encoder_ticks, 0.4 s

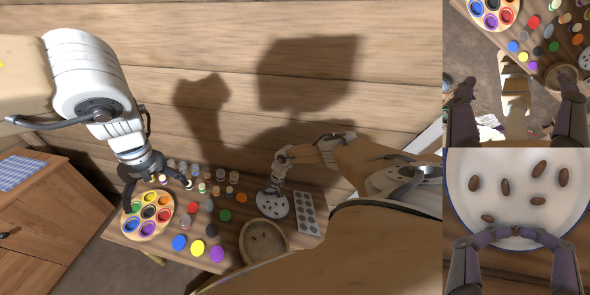R joints 49 54 -95 62 -45 -3 38, 309 -503 3, 0 0 -100, 51 86 0, 8, tips 0 -13 130, 0 12 130. L joints 120 -14 -102 77 -77 32 -88, 347 -16 391, 0 0 -100, 0 -100 0, 126, tips 0 75 146, 0 -74 147. Torso joints 666. Base. Head -32 42. Camera 87 -48 743, 63 -39 -67, -53 -85 0
2610,2667,964,2752,1537,2010,2482,8,0,-13,130,0,12,130,3408,1888,882,2926,1174,2413,1045,126,0,75,146,0,-74,147,666,0,0,2048,1685,2525

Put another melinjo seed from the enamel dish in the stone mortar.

2616,2678,968,2771,1528,2003,2487,0,0,-9,127,0,5,127,3408,1888,882,2926,1173,2413,1045,126,0,75,146,0,-74,147,666,0,0,2048,1685,2525
